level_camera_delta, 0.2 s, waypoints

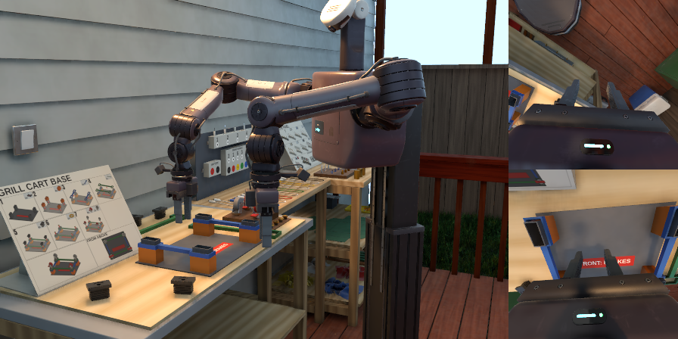R -223 441 1611, 0 100 0, 42 0 91, 40. L 24 369 1169, 0 100 0, 8 0 -100, 52. Base. Camera 564, 0 18 98, 100 0 0

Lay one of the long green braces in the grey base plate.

R518500550500499500500 L500500499 B500500500
